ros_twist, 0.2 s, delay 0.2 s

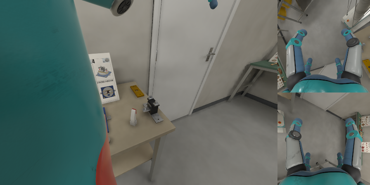R 330 -371 432, 57 50 -66, 73 -67 13, 126, tips 0 -73 123, 72 0 123, 0 72 123, -72 0 123. L 465 216 470, 7 -55 -83, -100 -4 -6, 112, tips 0 64 125, 62 0 125, 0 -62 125, -62 0 125. Base. Head 60 33. Camera 121 77 369, 42 72 -54, 86 -51 0

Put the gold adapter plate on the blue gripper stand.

right_twist: {linear: {x: 0.000, y: 0.000, z: 0.000}, angular: {x: 0.00, y: 0.00, z: 0.00}}
right_gripper: {position: 0.126}
right_thumb: {thumb_x: 0.000, thumb_y: 0.000, thumb_z: 0.000}
right_index: {index_x: 0.000, index_y: 0.000, index_z: 0.000}
right_middle: {middle_x: 0.000, middle_y: 0.000, middle_z: 0.000}
right_ring: {ring_x: 0.000, ring_y: 0.000, ring_z: 0.000}
left_twist: {linear: {x: 0.015, y: 0.146, z: -0.130}, angular: {x: 0.77, y: -0.35, z: 0.84}}
left_gripper: {position: 0.119}
left_thumb: {thumb_x: 0.000, thumb_y: 0.049, thumb_z: -0.011}
left_index: {index_x: 0.085, index_y: 0.000, index_z: -0.016}
left_middle: {middle_x: 0.000, middle_y: -0.085, middle_z: -0.016}
left_ring: {ring_x: -0.085, ring_y: 0.000, ring_z: -0.016}
cmd_vel: {linear: {x: 0.000, y: 0.000}, angular: {z: 0.00}}
head: {pan: 0.00, tilt: 0.00}
